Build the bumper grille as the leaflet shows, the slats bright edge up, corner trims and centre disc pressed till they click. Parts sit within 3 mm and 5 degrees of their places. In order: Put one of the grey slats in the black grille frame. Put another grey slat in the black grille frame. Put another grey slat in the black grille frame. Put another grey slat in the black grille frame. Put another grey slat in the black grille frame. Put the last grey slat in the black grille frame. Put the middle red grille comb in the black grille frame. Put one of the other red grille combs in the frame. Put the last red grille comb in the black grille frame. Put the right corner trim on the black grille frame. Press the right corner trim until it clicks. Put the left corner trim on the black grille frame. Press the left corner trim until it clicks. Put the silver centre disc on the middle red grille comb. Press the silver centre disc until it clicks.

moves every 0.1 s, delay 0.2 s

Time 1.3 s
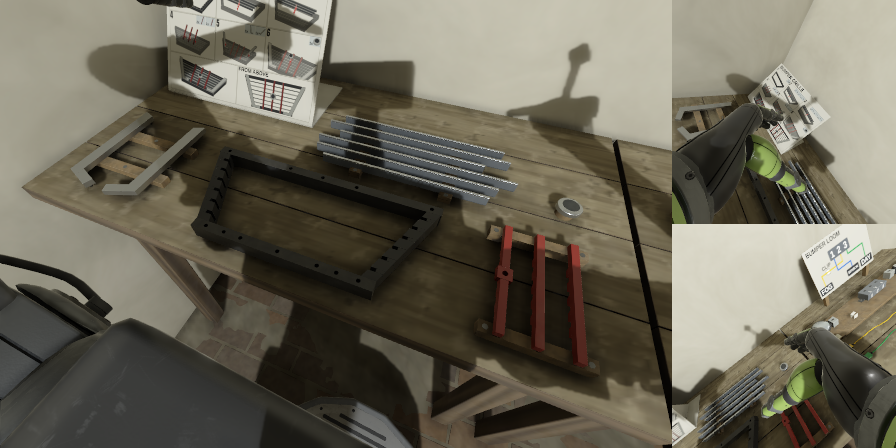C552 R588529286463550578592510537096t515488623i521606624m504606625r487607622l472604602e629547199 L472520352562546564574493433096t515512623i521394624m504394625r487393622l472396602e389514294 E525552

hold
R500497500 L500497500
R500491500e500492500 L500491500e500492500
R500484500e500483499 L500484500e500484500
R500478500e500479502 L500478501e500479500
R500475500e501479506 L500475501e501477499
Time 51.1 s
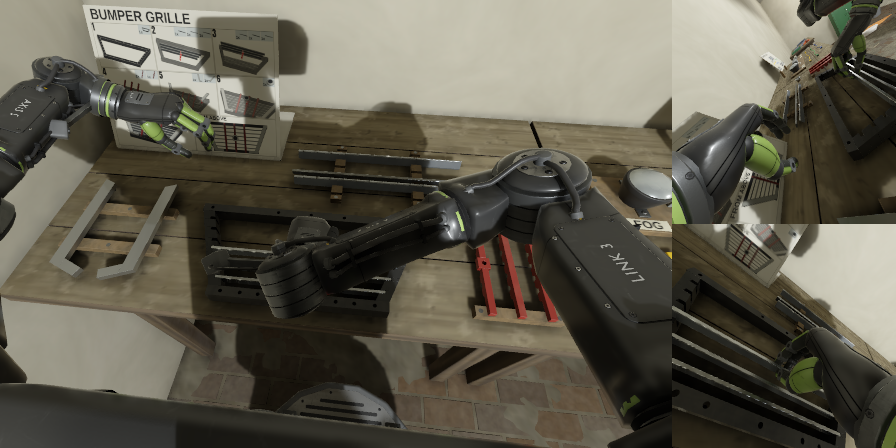C555 R484623318496599513511487599000t515541623i524554625m504555624r490543556l478542551e556567307 L428605371542591502409542493039t515480624i524426625m507426625r490460566l478461559e393566298 E506555

R502502499
R502506499500500501500
R501508499
R501507499501500501500t502527486i496484493m501486492
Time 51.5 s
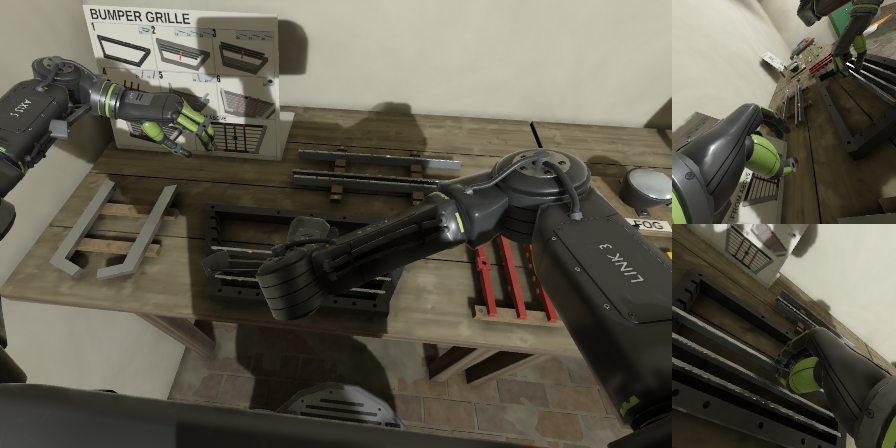C555 R484623318495599514511486598000t515541623i524554625m504555624r490543556l478542551e557568307 L428605371542591502409542493039t515480624i524426625m507426625r490460566l478461559e393566298 E506555

Rt501510496i498495498m501495498
R501500500t500499500i500501500m499501500
R501498501t500497500i500503500m499503500
Rt500497500i500504500m499504500
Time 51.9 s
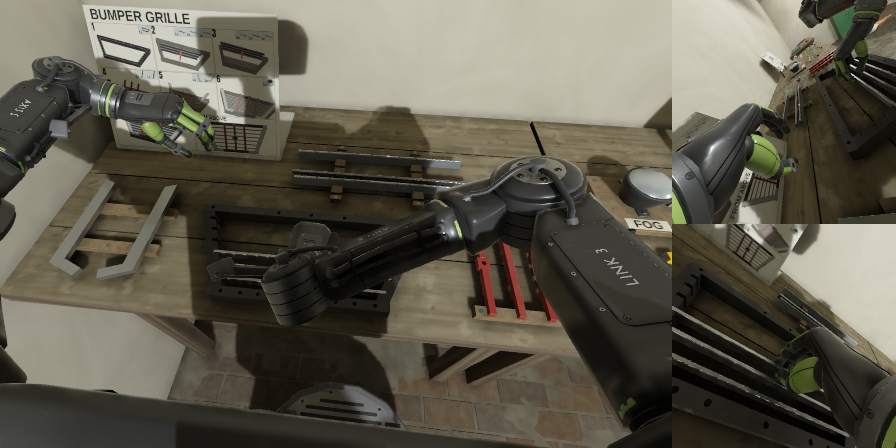C555 R484626318494599515511486598000t515541623i524555625m506555625r490543556l478542551e557569306 L428605371542591502409542493039t515480624i524426625m507426625r490460566l478461559e393566298 E506555

R501498500
Ri500502500m499501500
Rt500500499
hold
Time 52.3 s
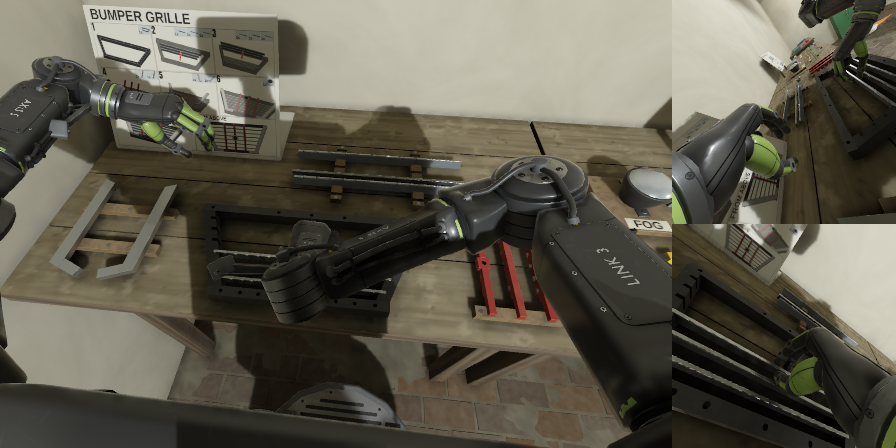C555 R484626318494599515511486598008t515536623i524559625m504559625r490543556l478542551e557569306 L428605371542591502409542493039t515480624i524426625m507426625r490460566l478461559e393566298 E506555

Rm500499500
hold
R501496499
R501491499e500493502
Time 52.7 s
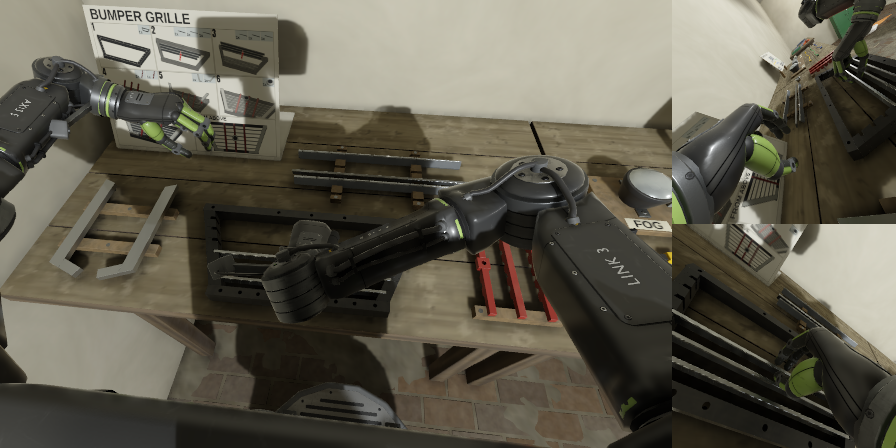C555 R484626318494599515511486598008t515536623i524559625m504559625r490543556l478542551e557569306 L428605371542591502409542493039t515480624i524426625m507426625r490460566l478461559e393566298 E506555

R501483499e500489503
R500476499e500488503
R501471500t500498501i500501500m501501500r500499504l501498503e501486503
R504469503m502502500l500499503e505484503
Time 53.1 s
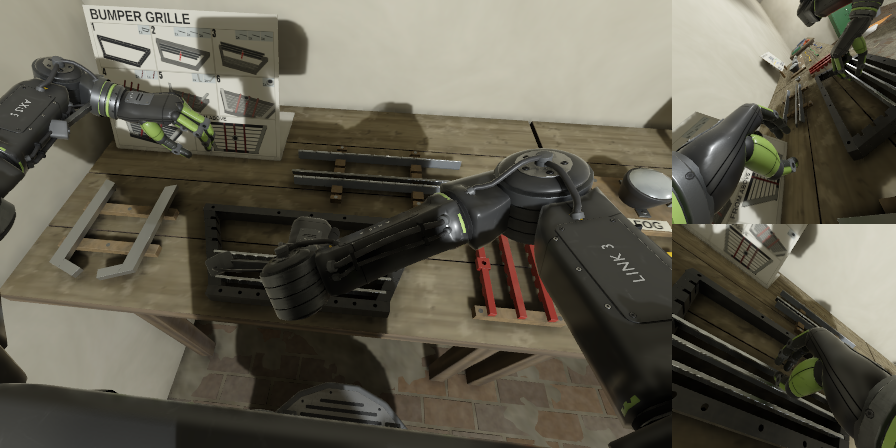C555 R484622318494599515511486598008t515536622i524559625m504558625r490543556l478542551e557566307 L428605371542591502409542493039t515480624i524426625m507426625r490460566l478461559e393566298 E506555

R511477513t500497501i500499500m502500500r500498509l501498508e513484502
R522490527501499499500t501503499i499497499m502498499r500499506l501499505e526486500
R530499537502499498500t500501500i499499500m501500500r500499505l501499504e532491497
R534502541502500498500t501506499i499498499m500498499r500500501l500499500e533493495
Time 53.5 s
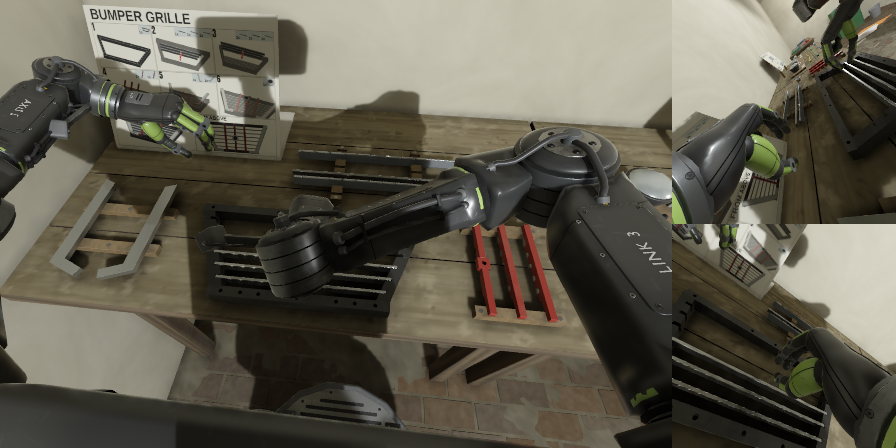C555 R486611321494599515511486598011t515534623i524560625m505559625r490541561l478540555e560559308 L428605371542591502409542493039t515480624i524426625m507426625r490460566l478461559e393566298 E506555

R534503542502500498500t501509498i499496499m500496499r500500497l500500497e531493494
R534503542503499498500r500500497l501500497e528495493
R534503542503499498500t499494502i501504501m500503501r500500502l500500502e524495493
R534503542502500498500m500505502r500500502l500499502
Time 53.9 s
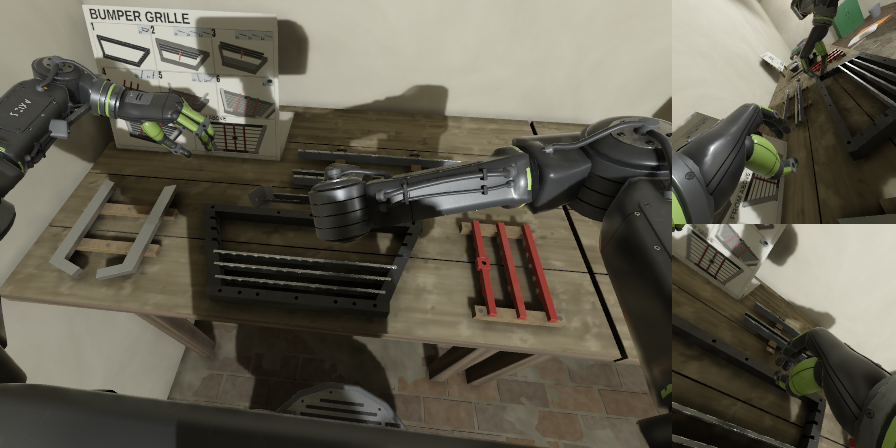C555 R499611339498598517510483598002t516539622i523556624m506557624r490540564l479539558e574555306 L428605371542591502409542493039t515480624i524426625m507426625r490460566l478461559e393565298 E506555

R532504540502500498500i501504501r500500502l500500502
R530507535503500498500r500500501l500500501
R522512525
R512517513e500508499
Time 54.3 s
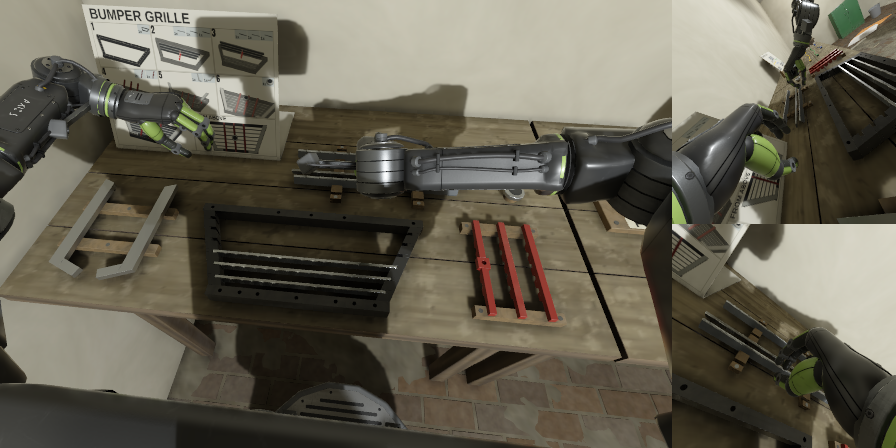C555 R513613358501598520509480598010t515534624i524560625m506559625r490540565l479539558e584554303 L428605370542591502409542493039t515480624i524426625m507426625r490460566l478461559e393565298 E506555

R505515504
hold
hold
hold
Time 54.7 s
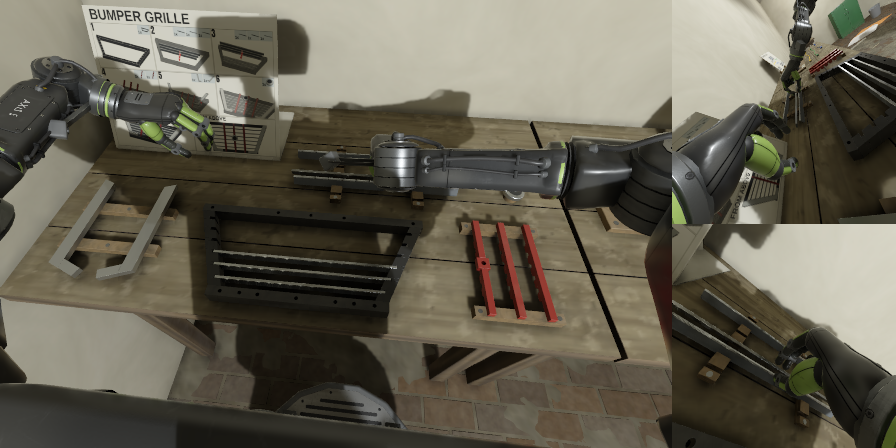C555 R519620366502598522508478597011t515534624i524560625m506560625r490540566l478539559e585557302 L428605370542591502409542493039t515480624i524426625m507426625r490460566l478461559e393565298 E506555

hold
R501504500
R500509502
R500511501500499500500
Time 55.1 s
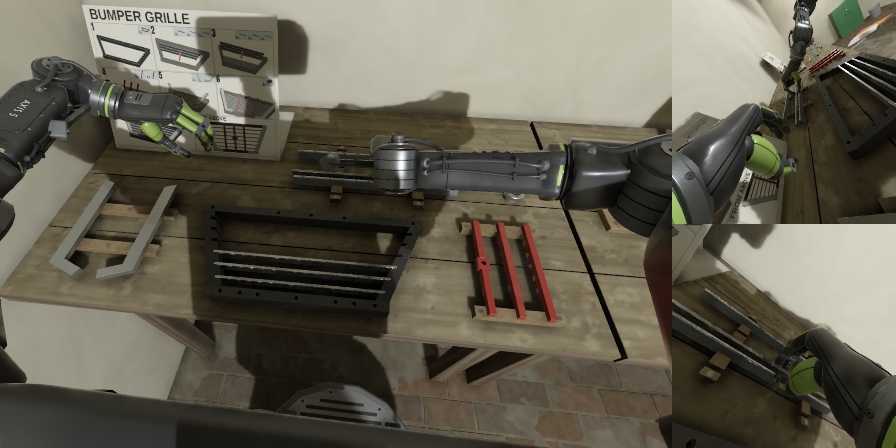C555 R519620366502597522508478597011t515534624i524560625m506560625r490540566l478539559e585558302 L428605370542591502409542493039t515480624i524426625m507426625r490460566l478461559e393566298 E506555

R500510500
R500509500
R501511498
R501512498i501503501
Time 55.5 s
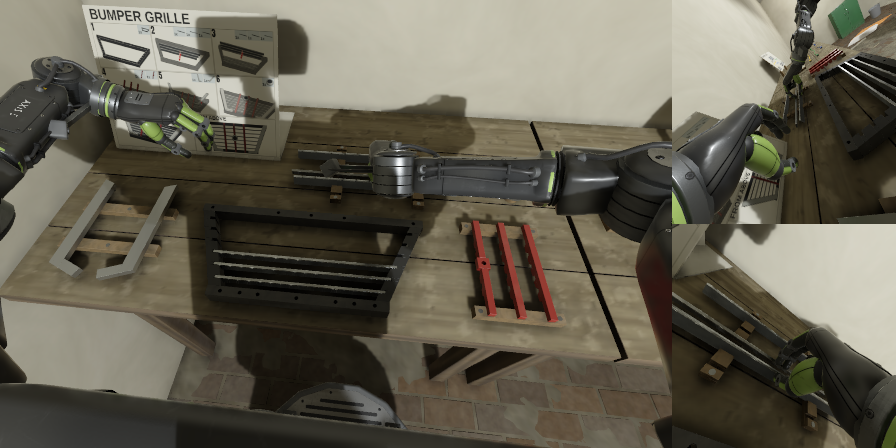C555 R519624367502597523508477597010t515534624i523558625m506559625r490540566l478539559e585560302 L428605370542591502409542493039t515480624i524426625m507426625r490460566l478461559e393566298 E506555

Rt500505500i501499502m500496501
Ri501500502
Rt500503500i501499501m500498501
Rt501507498i500499499m500499499
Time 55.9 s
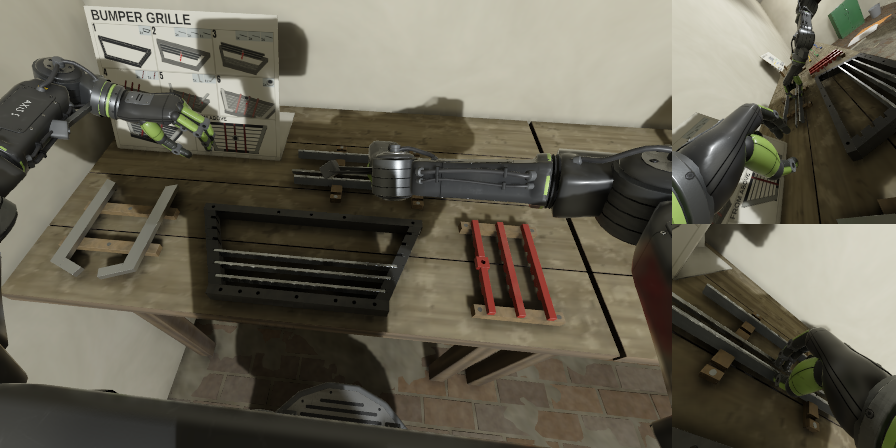C555 R518625368501597524508476597006t515534624i523555624m506556624r490540566l478539559e584561303 L428605371542591502409542493039t515480624i524426625m507426625r490460566l478461559e393566299 E506555

Rm500499498r500500499l501501499
Ri499499499r500500498l501501498
hold
hold
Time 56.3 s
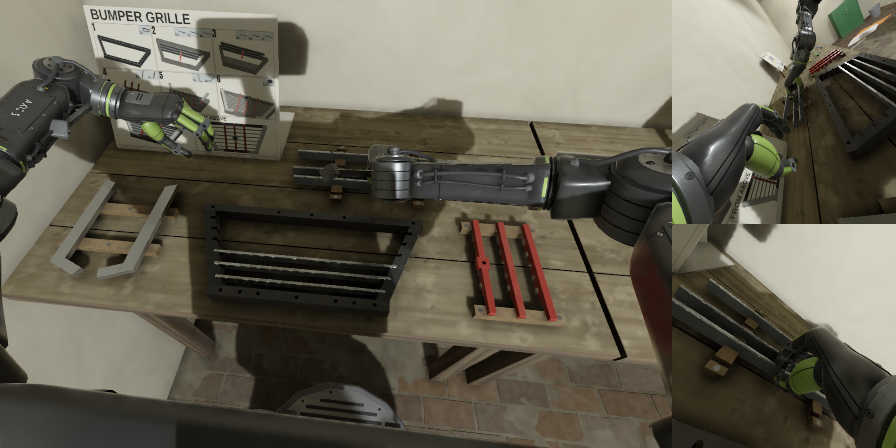C555 R518627367501598522507478597004t514536624i524556625m506555625r490540566l479539559e584562303 L428605371542591502409542493039t515480624i524426625m507426625r490460566l478461559e393566299 E506555

R502494501
R502484501r500501499e500489502
R502475501t501507498m500498499e502483502
R501470499t500508498i500497499m500497499l500500499
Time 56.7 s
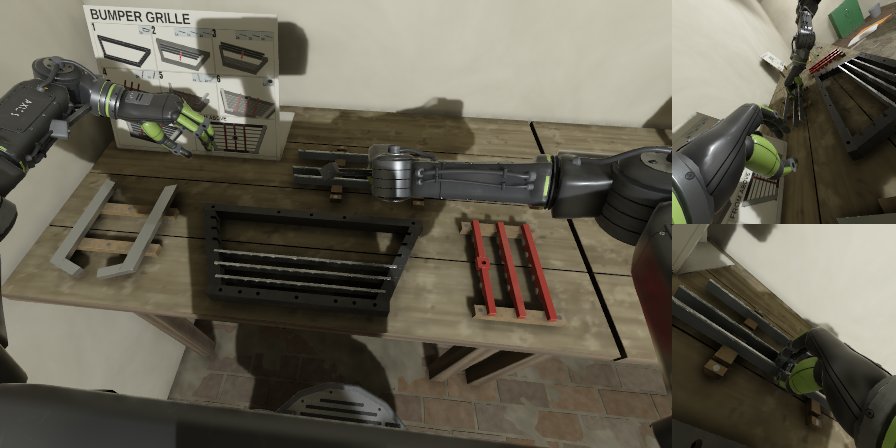C555 R519625367502598522507478597004t515537624i523556625m506556624r490540564l479540557e584561302 L428605371542591502409542493039t515480624i524426625m507426625r490460566l478461559e393566299 E506555

R497469494i499495499m500497499r500500499
R492473489t500509497m499495498
R483484479499500500500t500510496i499494498m499494498r500500499l500500499
R474494469497500500500t501512496i499494498r500500499e486497506
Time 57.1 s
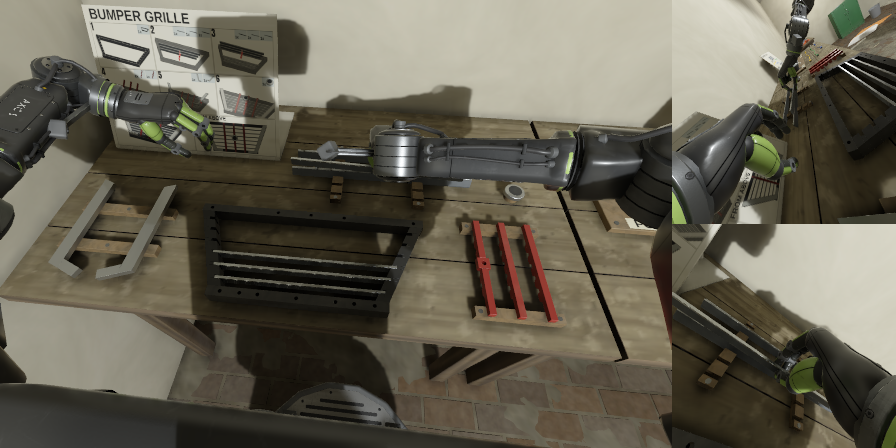C555 R518613366502597522508478597002t515539624i523555625m506555624r490541563l479540557e586554302 L428605370542591502409542493039t515480624i524426625m507426625r490460566l478461559e393565298 E506555

R470500464497500501500t501513495m500494497e481500507
R468501462497501501500t501514495i499494498m500493497r500500499e476503508
R468502460497501500500t501515494i499493497l500500499e473506508
R468502460497500500500t501516494m499492496r500501499e472507507
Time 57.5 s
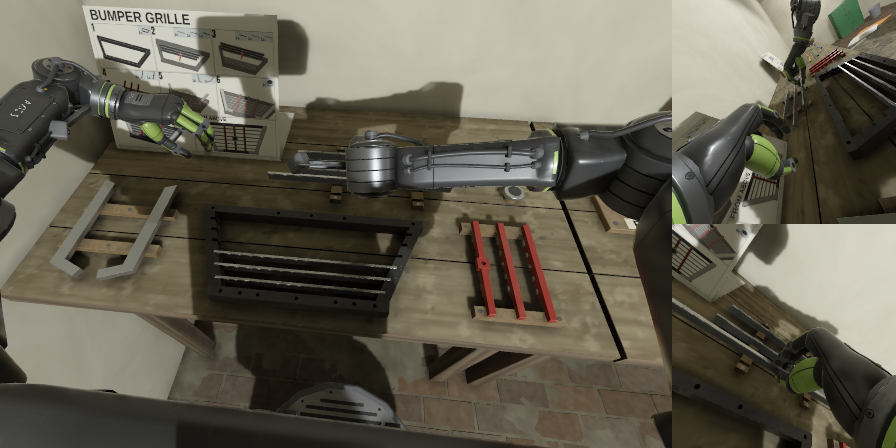C555 R506612352501598519508481598000t514539624i523554625m506554624r490541562l479540556e581553304 L428605370542591502409542493039t515480624i524426625m507426625r490460566l478461559e393566298 E506555

R468500461497500501500t502518493i498492497e470506506
R469502462497500501500t502519493m499491495r500501499e468507505
R473506467497500500500e470510503
R478509473t502520492i498491496m500490495l501501499e474512501
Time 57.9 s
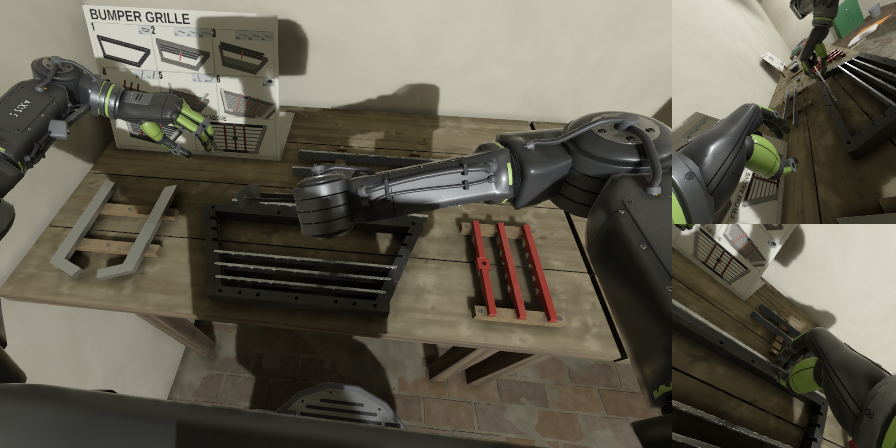C555 R492612335500599515509485599000t514539624i523554625m505554624r490541561l478540555e568555308 L428605370542591502409542493039t515480624i524426625m507426625r490460566l478461559e393565298 E506555

R487513482t502521491i498490496r500500499e483510500
R495516491t502522490i498489495m500489494
R500510497
Rt502524489i498489495m499488493r500500499l500500499
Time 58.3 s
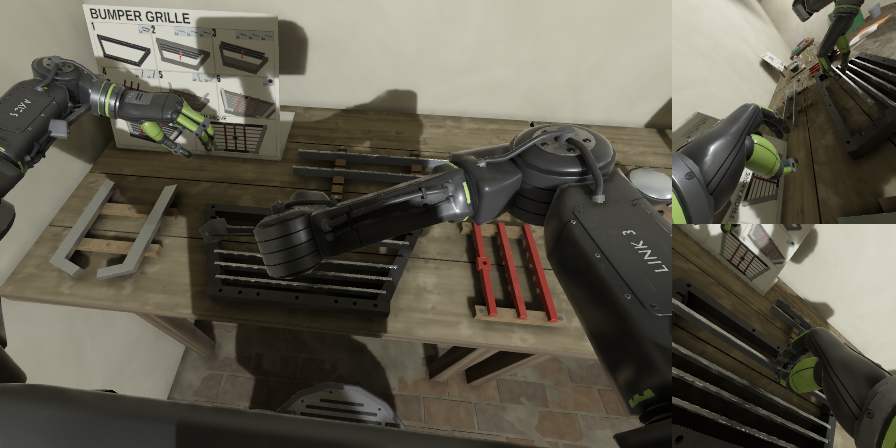C555 R484617325501599513509487599000t514539624i523554625m506554624r490542560l479541554e558560308 L428605371542591502409542493039t515480624i524426625m507426625r490460566l478461559e393565298 E506555

hold
Rt503526488i497489495m498487493
Rt503527487i497488495m498486492
hold
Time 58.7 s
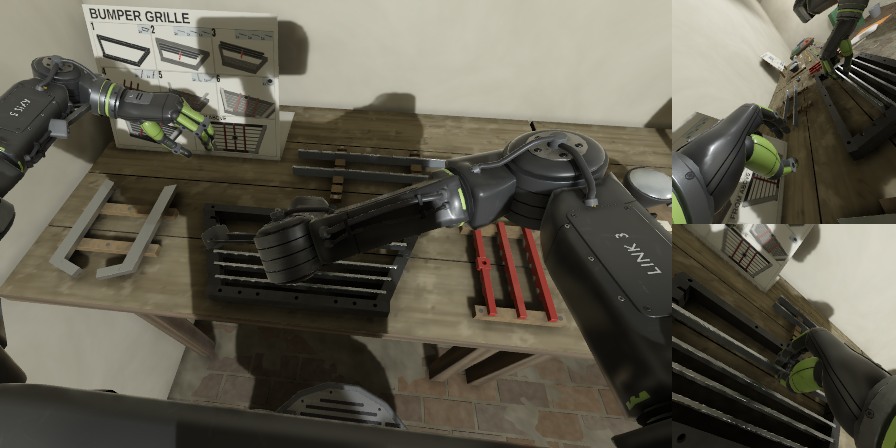C555 R484619325500599512509488599000t514539624i524553624m507554624r490542559l479541553e557561308 L428605371542591502409542493039t515480624i524426625m507426625r490460566l478461559e393565298 E506555

R500499499499500500500t504529486i498487494m500485492r499501499
R499500497497501500500t504530485i497486493m502486492l500501499
R499501496497502500500
R499501498498502500500t504532484i497486494m498484491r500500499
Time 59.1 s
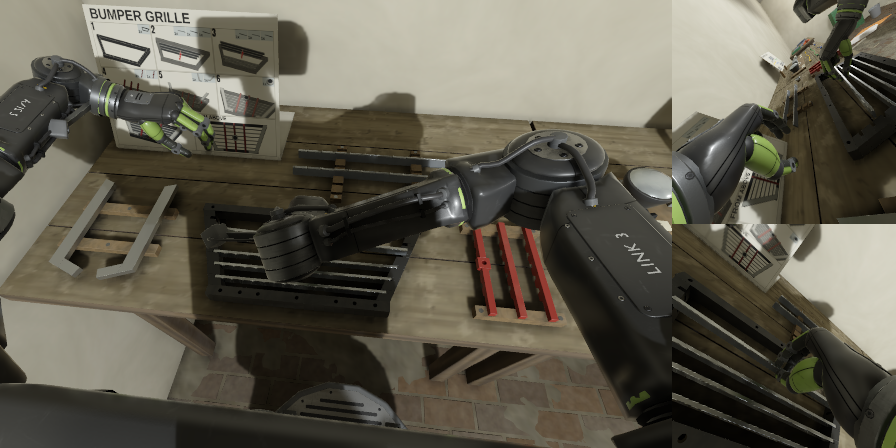C555 R484619325501599511509489599000t514539624i523554625m505553624r490542558l479541553e557561308 L428605371542591502409542493039t515480624i524426625m507426625r490460566l478461559e393565298 E506555

R500502499t504533482i498485493m497484490
R501503499
R501503498t504534481i498483492m499483489r500500499l500500499
R501504498
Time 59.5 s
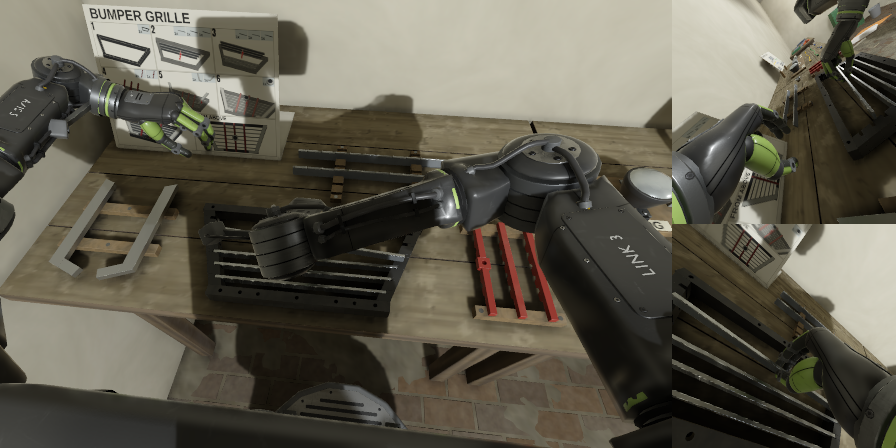C555 R483620324501600508511492599000t514540624i522554625m505553624r490542557l478542552e556562308 L428605371542591502409542493039t515480624i524426625m507426625r490460566l478461559e393565298 E506555

R501505499t505535480i498482491m500482489r500501499
R501499499
hold
Ri500481491r500500499
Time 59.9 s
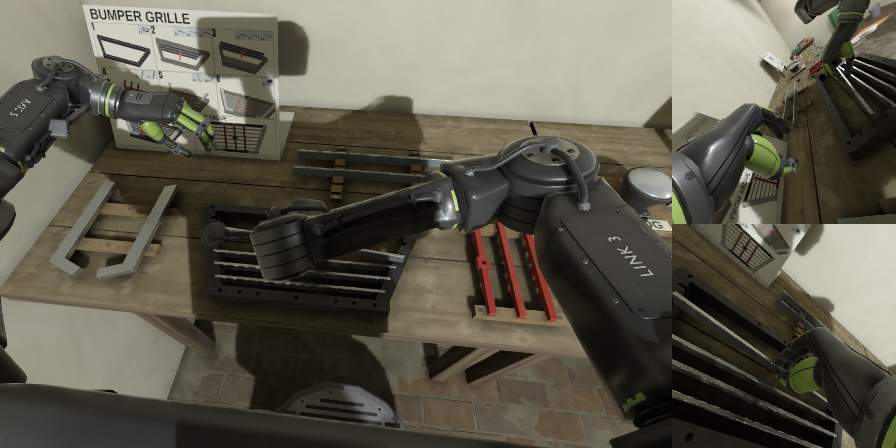C555 R483621325501600509511491599000t514540623i520554624m505553624r490543557l478542551e556563308 L428605371542591502409542493039t515480624i524426625m507426625r490460566l478461559e393565298 E506555

hold
R501498498
Rt502536480i496483492
R500498498
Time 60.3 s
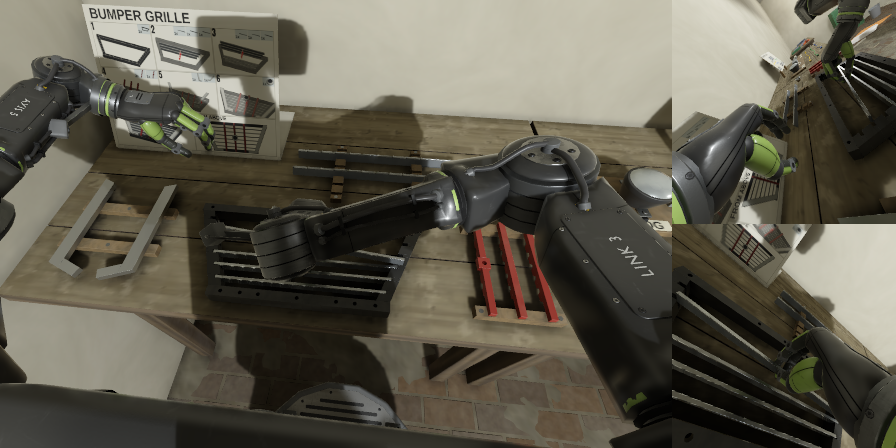C555 R484621324501600508511492599000t516540624i525554625m505552624r490543556l478542551e556563308 L428605370542591502409542493039t515480624i524426625m507426625r490460566l478461559e393565298 E506555

R500495499
R500492499t501537479i493486493
Ri493488494
hold
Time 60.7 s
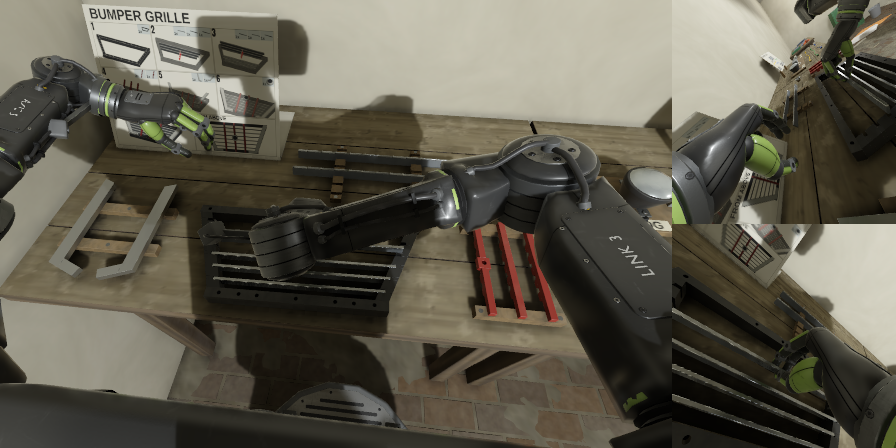C555 R483619324501600508511492599000t515539624i527551624m506553624r490543556l478542551e556563308 L428605370542591502409542493039t515480624i524426625m507426625r490460566l478461559e393565298 E506555

hold
R501499499i495485493m499481488
R500499499497501501500
R499500499494502501500
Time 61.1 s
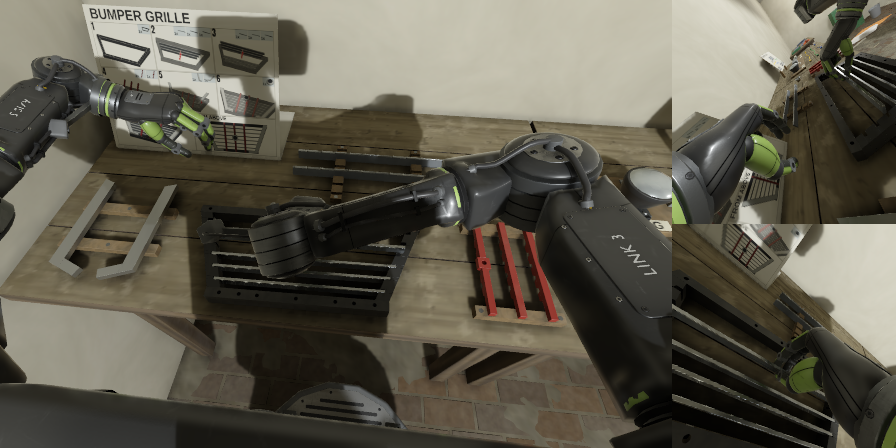C555 R483619324501600508511492599000t514539624i524553624m505553624r490543556l478542551e556562308 L428605371542591502409542493039t515480624i524426625m507426625r490460566l478461559e393565298 E506555

R499501499494502500500t504536480i498482491
R500501498496501500500
R501502498
R500504499t501537479i493486493m499483489
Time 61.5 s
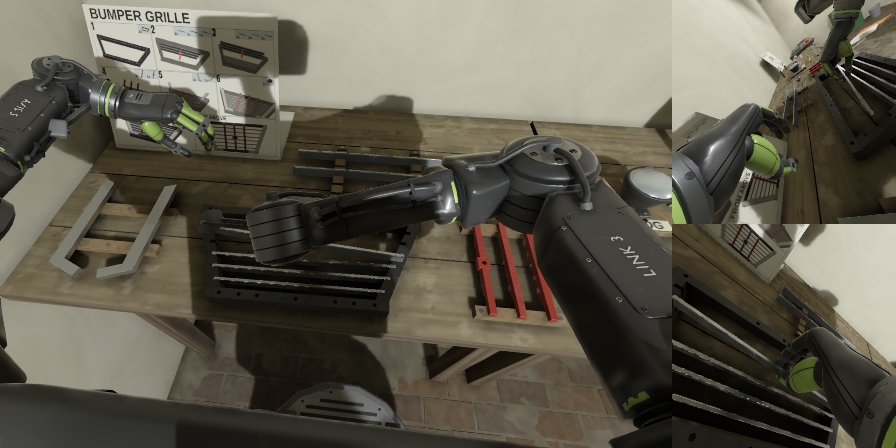C555 R483620324501600500514500599000t516539624i527553625m506552623r490543556l478542551e556563308 L428605371542591502409542493039t515480624i524426625m507426625r490460566l478461559e393565298 E506555

R500504499
R500503499
R501502499t503536480i498482491
hold
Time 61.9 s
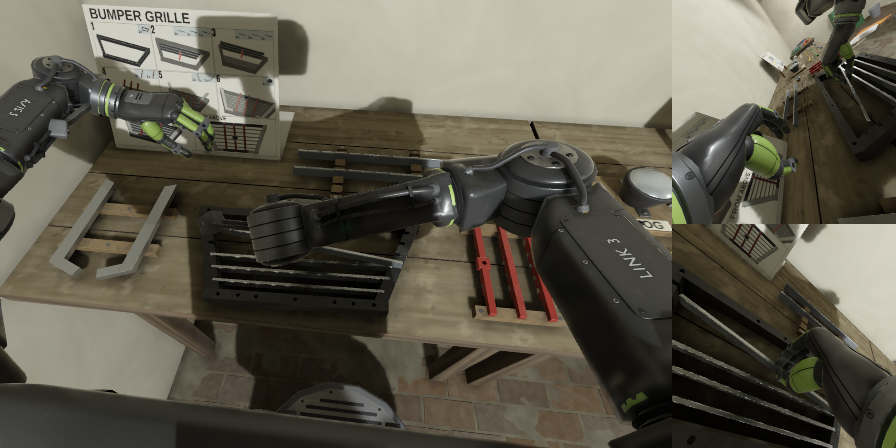C555 R483621324501600500513500599000t514540624i521554625m505552623r490543556l478542551e556564307 L428605371542591502409542493039t515480624i524426625m507426625r490460566l478461559e393565298 E506555

hold
R501497499
R501492499t502536480i496484492
R500488498
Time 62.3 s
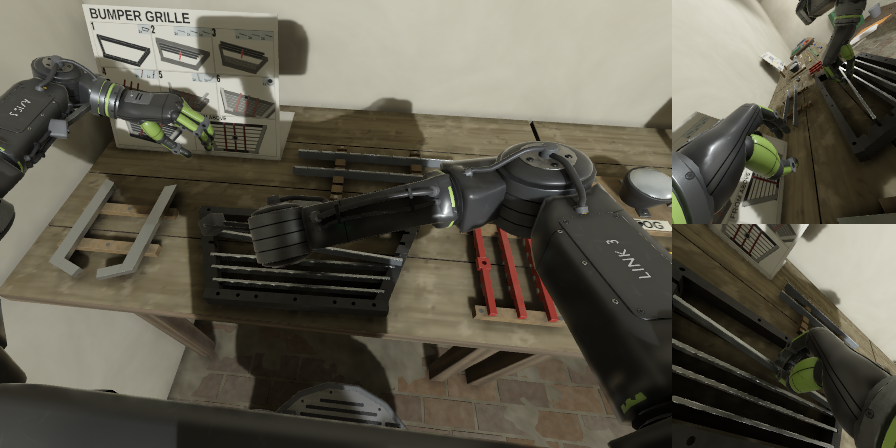C555 R483622324500600500513500599000t514539624i524554625m505553624r490543556l478542551e556565307 L428605371542591502409542493039t515480624i524426625m507426625r490460566l478461559e393565298 E506555

R500491498
Ri499482491
hold
hold
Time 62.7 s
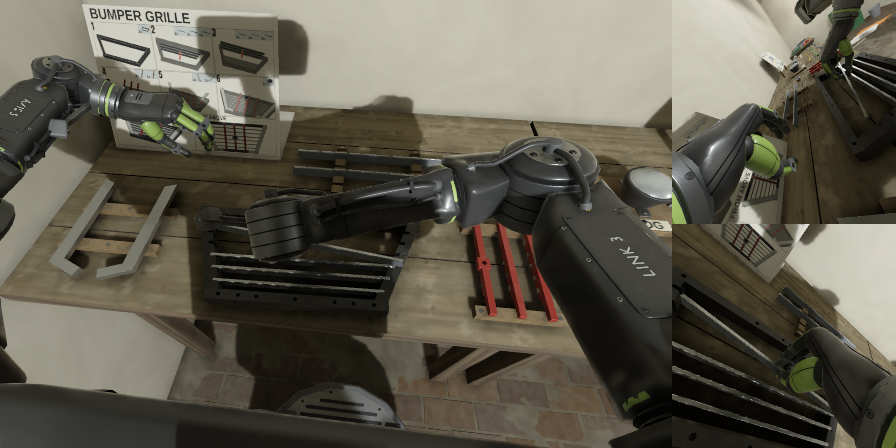C555 R482619324500600500513500599000t514540624i520554625m505552623r490543556l478542551e556563308 L428605371542591502409542493039t515480624i524426625m507426625r490460566l478461559e393565298 E506555

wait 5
Rt501535480i499481491
hold
Ri498483492
Ri496488495m499481488
Rt502537480i495492496
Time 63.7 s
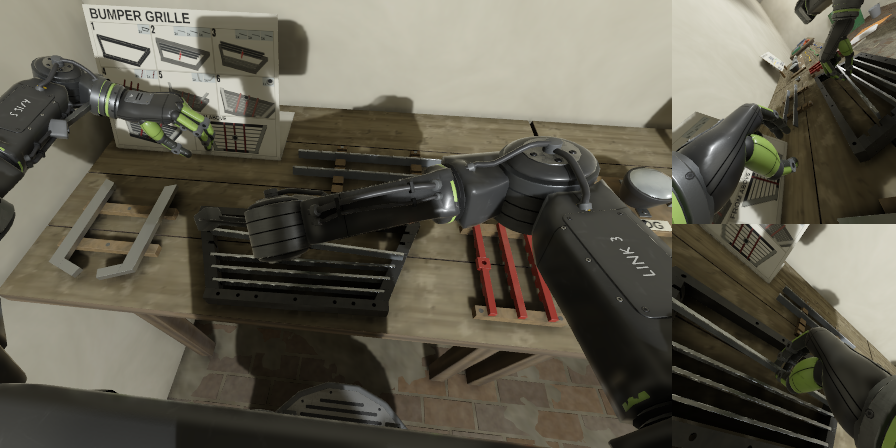C555 R482619324500600500513500599000t513539624i525551624m505553624r490543556l478542551e556563308 L428605371542591502409542493039t515480624i524426625m507426625r490460566l478461559e393565298 E506555

R500501499501500501500
R500503499501500502500t503536480i496489495
R501504499501500501500i497486493
R501504499
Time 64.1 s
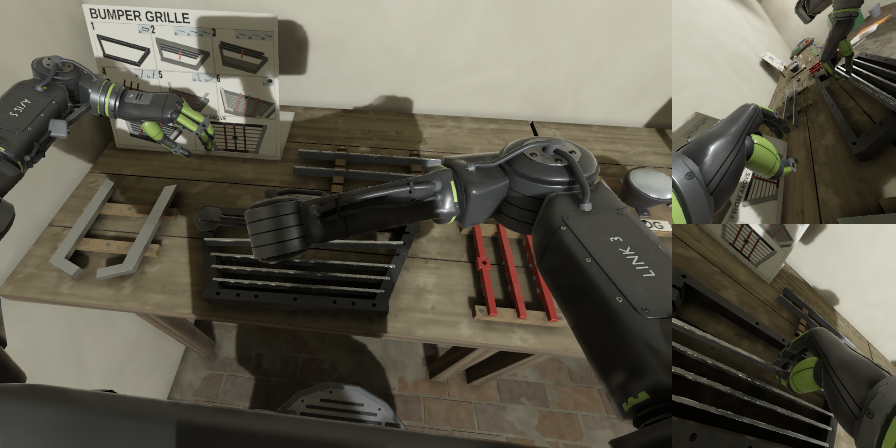C555 R482619324500600501513499599000t513539624i523553624m507553624r490543556l478542551e556563308 L428605371542591502409542493039t515480624i524426625m507426625r490460566l478461559e393565298 E506555

R500504499
R501504499
hold
hold
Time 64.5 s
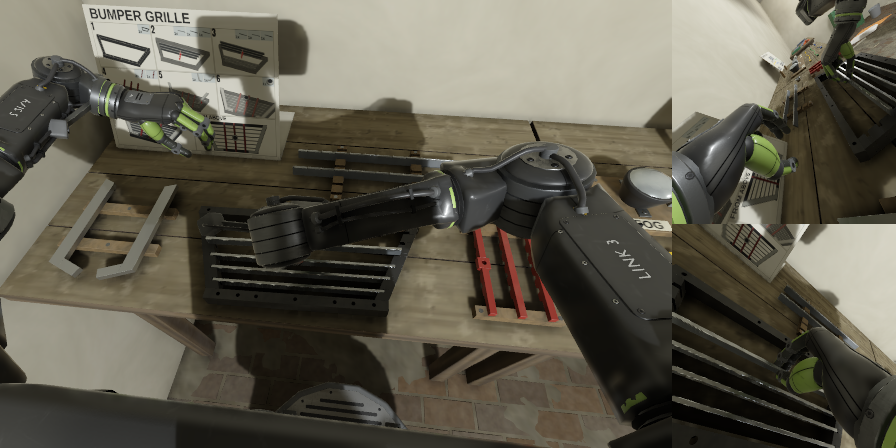C555 R482621324499600501513499599000t513539624i524552624m507553624r490543556l478542551e556565307 L428605371542591502409542493039t515480624i524426625m507426625r490460566l478461559e393565298 E506555

hold
R501502498500500501500e500499500
R501505498500500502500t504536480i496487494m498480487e501500500
R501507499500500502500
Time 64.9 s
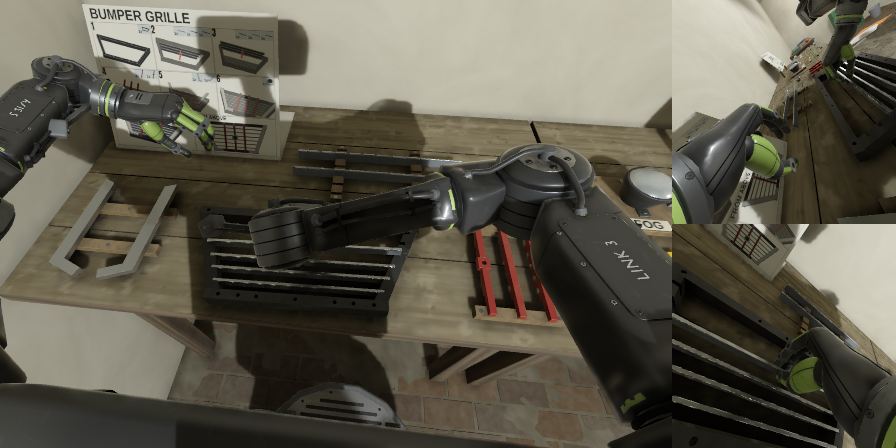C555 R482622324499600501513499599000t513539624i524552624m507553624r490543556l478542551e556565307 L428605371542591502409542493039t515480624i524426625m507426625r490460566l478461559e393565298 E506555

R501507499500500502500t502528487i498490496m498485491
Rt501510496i501496498m500494497
R501500500t500499500i502501500m500501500
R501498501t500497500i501503500m499503500
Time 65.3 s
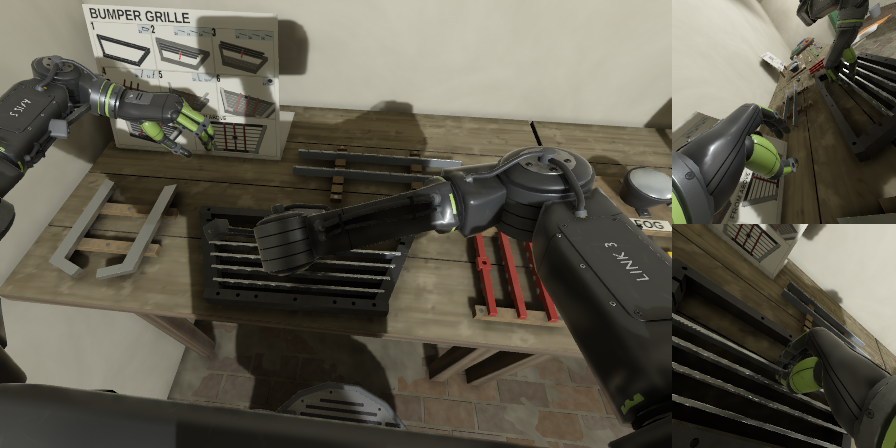C555 R482625324496600501513499599000t513539624i522553624m506553624r490543556l478542551e557566307 L428605371542591502409542493039t515480624i524426625m507426625r490460566l478461559e393565298 E506555

Rt500496500i500505500m500505500
R501498500
Ri500502500m500502500
Rt501499500i500501500r500499502l500500502
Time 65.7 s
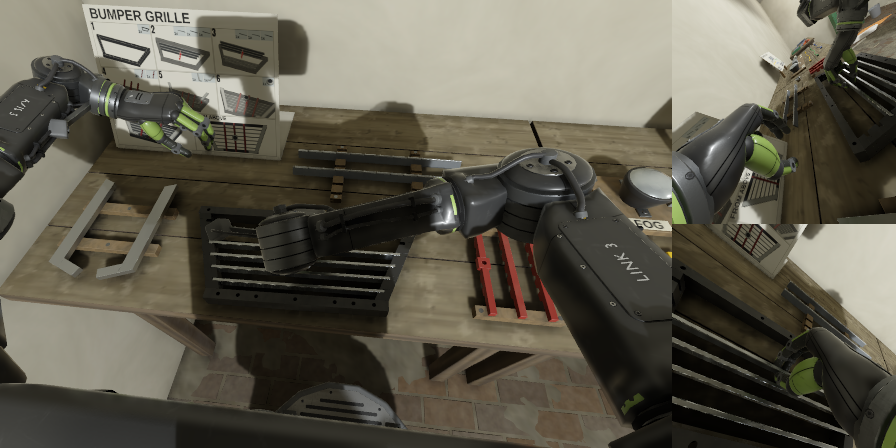C555 R482625324496600501513499599006t513535624i524556624m507557624r490543556l478542551e557566307 L428605371542591502409542493039t515480624i524426625m507426625r490460566l478461559e393565298 E506555

Ri500502501m500501501r500498506l500499503
R501498499m500502501r500499504l501498506
R501493499i500502501r500499503
R501488499r500498503l500500503
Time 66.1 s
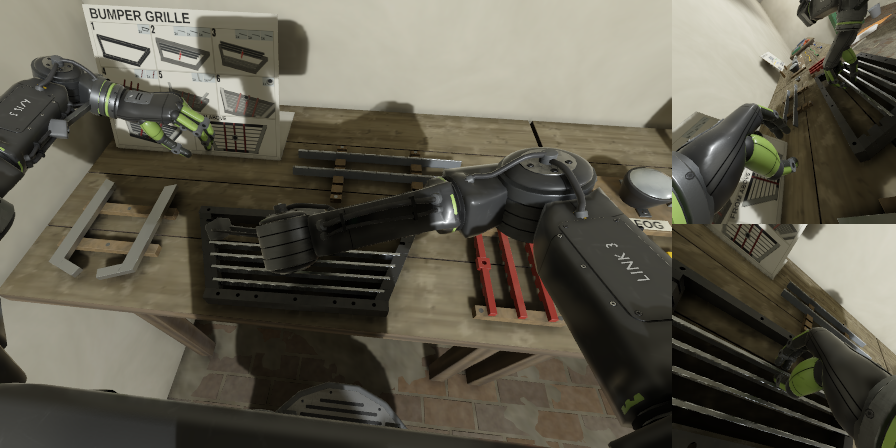C555 R482625324496600501514499599010t514534624i524559625m507559624r490542558l478541553e557566307 L428605371542591502409542493039t515480624i524426625m507426625r490460566l478461559e393565298 E506555

R500482499t501499500r500498504l500500502
R500476499
R501472499r500500502
R504472502501500500500i500499499r500501502l501499501
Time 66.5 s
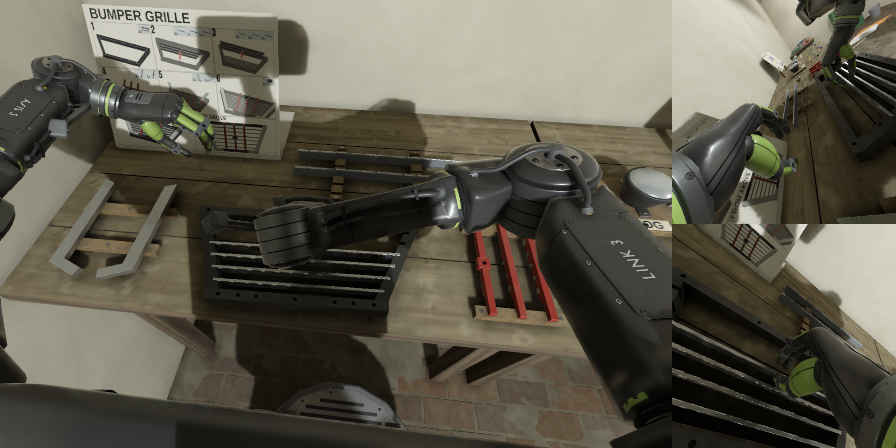C555 R482621324496600501514499599012t514533624i524560626m507561625r490539563l478540558e557564307 L428605371542591502409542493039t515480624i524426625m507426625r490460566l478461559e393565298 E506555

R513480513502500500500t501504499i500497499m499498499r500501501e512484502
R523491524503499499500t500499500i499500500m500501500r500501501
R530498532504499499500t500504500i499498500m500498500r500501499
R534502536505499498500t501509498i499496499m500496499r500500497l500500498
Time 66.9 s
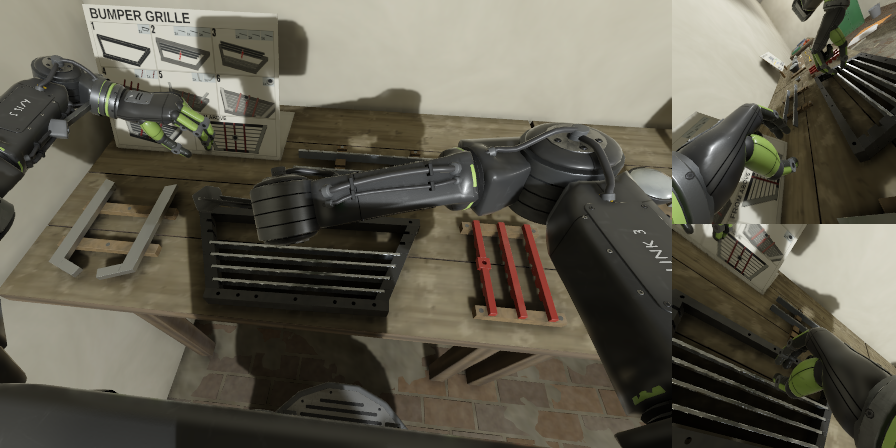C555 R484610327496600503513498599011t515533624i524559625m506560625r490540566l479539559e560558308 L428605371542591502409542493039t515480624i524426625m507426625r490460566l478461559e393565298 E506555

R535503537505499498500t501514496i499493498m499493498r500500497l501500497
R534503537505499499500t500496501i501503501m500502501r500500501l500500501e526496494
R534503536506499499500r500500502l500500502e522496494
R534504536506499499500e522498493
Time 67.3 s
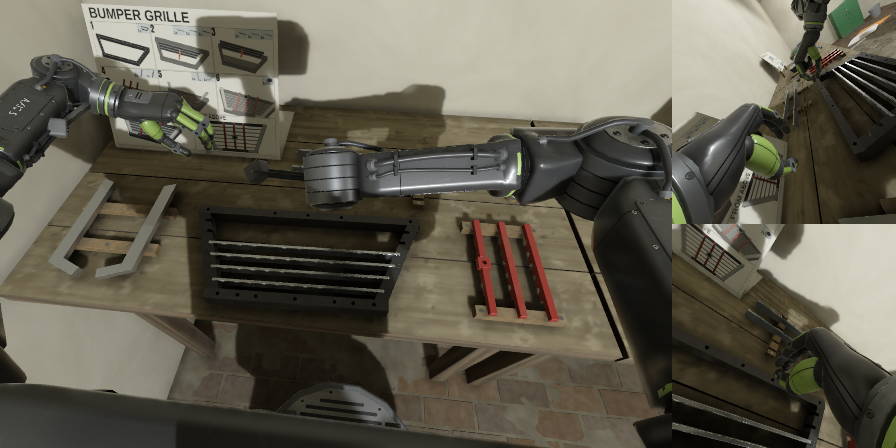C555 R498611343499600509512491599000t516542622i523555624m506556624r490540564l479539558e573556306 L428604371542591502409542493039t515480624i524426625m507426625r490460566l478461559e393565298 E506555

R534504536505499499500r500500501
R534504536505499499500
R530507531505499499500
R524511525504499499500
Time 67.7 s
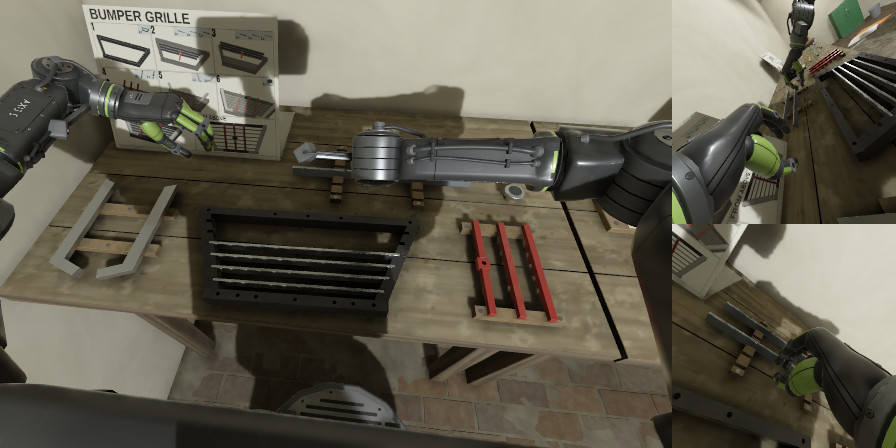C555 R512613360500599517510483598011t515534624i524560626m506560625r490540566l479539559e583555303 L428605370542591502409542493039t515480624i524426625m507426625r490460566l478461559e393565298 E506555

R515514515
R507515506
R502510501501500500500e497503501
Re498499501
